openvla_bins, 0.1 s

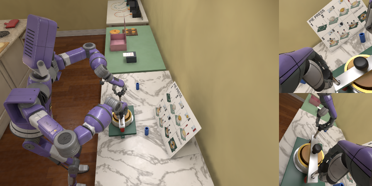R -121 140 1189, 1 76 65, 33 -62 71, 29, tips 15 26 124, 21 69 126, 4 69 125, -13 64 121. L -143 4 1346, 1 75 66, -99 8 -8, 29, tips 16 -26 124, 21 -69 125, 4 -69 125, -13 -63 122. Base. Camera 1920, -1 -75 -66

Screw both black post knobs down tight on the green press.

128 128 129 129 153 149 36 128 129 127 128 128 128 128 128 128 128 128 128 128 129 128 128 153 152 36 128 128 128 128 128 128 128 128 128 128 128 128 128 128 128
